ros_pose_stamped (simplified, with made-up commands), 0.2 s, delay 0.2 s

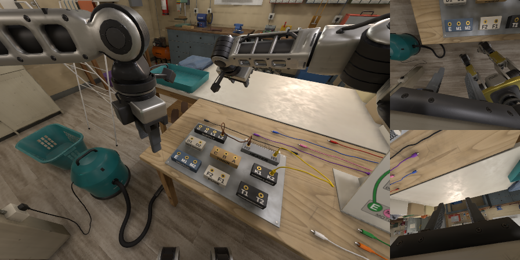R 644 -184 1057, 55 -50 -66, 66 75 -2, 50. L 328 113 1055, -6 6 -100, -72 -69 1, 50. Base. Head 0 45. Camera 121 1 1296, 71 0 -71, 0 -100 0
right_pose: {position: {x: 0.6440, y: -0.1837, z: 1.0571}, orientation: {x: 0.317, y: 0.854, z: -0.154, w: 0.382}}
right_gripper: {position: 0.0497}
left_pose: {position: {x: 0.3284, y: 0.1125, z: 1.0551}, orientation: {x: -0.919, y: 0.392, z: 0.040, w: 0.014}}
left_gripper: {position: 0.0497}
base: {forward: 0.0000, left: 0.0000, turn_left: 0.000}
head: {pan: 0.002, tilt: 0.784}

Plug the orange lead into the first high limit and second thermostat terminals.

right_pose: {position: {x: 0.6447, y: -0.1873, z: 1.0564}, orientation: {x: 0.318, y: 0.855, z: -0.153, w: 0.381}}
left_pose: {position: {x: 0.3300, y: 0.1101, z: 1.0555}, orientation: {x: -0.919, y: 0.392, z: 0.041, w: 0.015}}
base: {forward: -0.0303, left: 0.0013, turn_left: -0.078}
